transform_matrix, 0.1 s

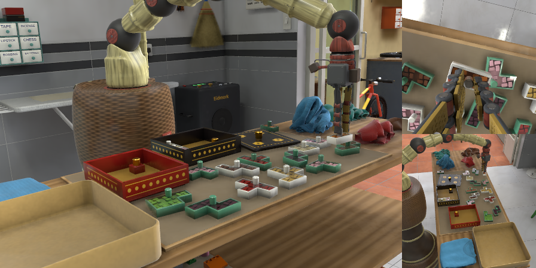R 844 -66 125, 0 0 -100, -15 -99 0, 14. Base. Camera 1042 -1245 398, -47 85 -24, 88 47 -4
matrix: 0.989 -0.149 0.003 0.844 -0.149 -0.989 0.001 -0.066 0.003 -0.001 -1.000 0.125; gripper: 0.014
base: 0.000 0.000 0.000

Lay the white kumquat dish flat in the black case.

matrix: 0.991 -0.135 0.000 0.790 -0.135 -0.991 0.000 -0.067 0.000 0.000 -1.000 0.132; gripper: 0.000
